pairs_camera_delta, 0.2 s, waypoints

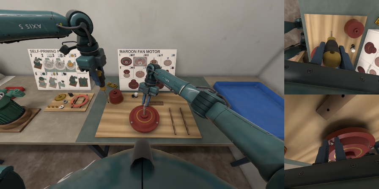R 19 54 616, -20 90 38, 87 34 -35, 15. L -187 -65 446, 0 71 70, 20 -69 70, 33. Base. Head 0 45. Camera 1337, 0 -71 -70

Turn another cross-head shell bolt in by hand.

R: position x=+0 y=-7 z=-7 rotation rx=+0.3 ry=+0.0 rz=-0.2 grip=-1 | L: position x=+0 y=+0 z=+0 rotation rx=+0.0 ry=+0.0 rz=+0.3 grip=-14 | base forward=+0 left=+0 turn_left=+0.0 | head pan=-0.6 tilt=+0.0
